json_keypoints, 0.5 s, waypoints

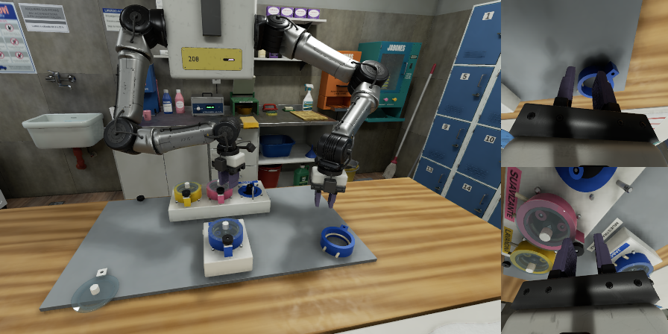R 328 26 139, 0 0 -100, 70 71 0, 30. L 450 305 114, -1 0 -100, 35 94 0, 29. Base. Camera 1000 -37 504, -89 18 -42, 19 98 2
{"right": {"points": [328.3, 25.4, 259.5, 310.9, 8.0, 139.4, 345.9, 43.2, 139.5]}, "left": {"points": [450.5, 305.6, 233.7, 458.3, 328.2, 113.6, 441.1, 282.4, 113.8]}, "base": [0.0, 0.0, 0.000]}

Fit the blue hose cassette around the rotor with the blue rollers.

{"right": {"points": [407.5, -75.7, 255.3, 390.4, -93.3, 135.2, 425.0, -57.8, 135.3]}, "left": {"points": [521.0, 281.9, 191.6, 528.2, 305.7, 71.7, 513.0, 259.2, 71.5]}, "base": [0.0, 0.1, 0.000]}
